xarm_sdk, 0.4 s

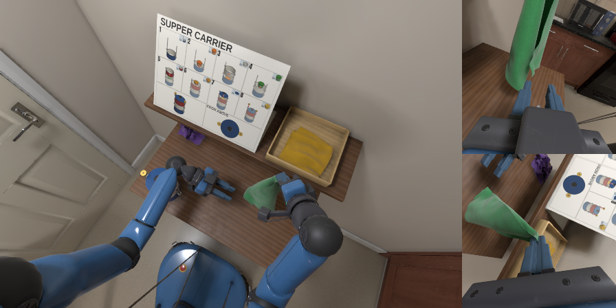R 531 -99 432, 58 43 -69, 38 60 70, 2. L 474 35 200, 7 -94 -33, -98 -13 14, 28. Base. Camera 293 -51 1037, 36 17 -92, 47 -88 2
right.set_servo_cartesian([531.1, -99.3, 432.3, 134.3, 10.6, 136.8])
right.set_gripper_position(16)
left.set_servo_cartesian([473.8, 34.8, 199.8, 156.8, -68.7, -60.8])
left.set_gripper_position(256)
base.move(0.0, 0.0, 0.0)

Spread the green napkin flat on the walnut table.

right.set_gripper_position(24)
base.move(0.1, 0.0, 0.0)
